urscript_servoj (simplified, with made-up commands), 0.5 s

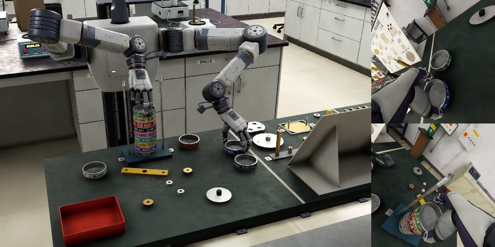R joints 120 15 -105 128 75 -84 111, 409 0 196, 0 -8 -100, 100 2 0, 74, tips 15 4 125, 24 93 126, 6 93 125, -10 43 56, -22 42 51. L joints 99 61 -125 122 41 -75 103, 493 325 25, -5 8 -100, -86 -50 0, 74, tips 15 -4 125, 23 -92 126, 6 -93 125, -9 -40 61, -21 -39 55. Torso joints 599. Base. Camera 1772 -300 800, -85 29 -43, 32 95 -1
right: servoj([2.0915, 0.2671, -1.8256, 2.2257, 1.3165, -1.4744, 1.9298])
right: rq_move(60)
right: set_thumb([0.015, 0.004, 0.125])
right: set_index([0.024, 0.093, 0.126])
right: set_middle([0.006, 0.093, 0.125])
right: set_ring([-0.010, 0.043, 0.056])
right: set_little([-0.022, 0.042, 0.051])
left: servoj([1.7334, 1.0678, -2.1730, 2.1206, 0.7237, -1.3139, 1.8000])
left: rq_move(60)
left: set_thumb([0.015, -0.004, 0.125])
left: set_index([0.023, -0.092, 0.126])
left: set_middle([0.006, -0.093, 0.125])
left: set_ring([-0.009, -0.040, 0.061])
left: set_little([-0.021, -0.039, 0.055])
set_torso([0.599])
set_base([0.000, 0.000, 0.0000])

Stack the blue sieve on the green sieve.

right: servoj([2.0919, 0.2685, -1.8256, 2.2268, 1.3173, -1.4742, 1.9297])
right: rq_move(46)
right: set_thumb([0.015, 0.000, 0.125])
right: set_index([0.024, 0.096, 0.126])
right: set_middle([0.006, 0.096, 0.125])
right: set_ring([-0.011, 0.043, 0.056])
right: set_little([-0.021, 0.041, 0.051])
left: servoj([1.8273, 1.1002, -2.1050, 2.1751, 0.8396, -1.3980, 1.7184])
left: rq_move(100)
left: set_thumb([0.016, -0.023, 0.125])
left: set_index([0.023, -0.084, 0.127])
left: set_middle([0.006, -0.081, 0.124])
left: set_ring([-0.010, -0.040, 0.057])
left: set_little([-0.021, -0.040, 0.053])
set_base([0.000, 0.000, 0.0001])
